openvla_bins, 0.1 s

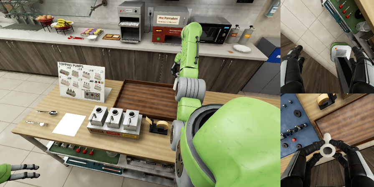R 243 -113 766, 0 71 71, -84 -39 38, 10, tips 18 -13 146, 18 13 145, -18 14 146, -18 -13 146. L -512 368 501, 0 71 71, 82 -40 41, 126, tips 18 74 147, 18 -74 147, -18 -74 147, -18 74 147. Base. Head -35 45. Camera 804, 0 -71 -71

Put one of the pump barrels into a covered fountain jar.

106 127 130 128 121 121 16 128 128 128 128 127 128 128 127 127 128 129 127 128 128 128 128 128 128 255 128 128 128 128 128 128 128 128 128 128 128 128 128 128 128 128 128
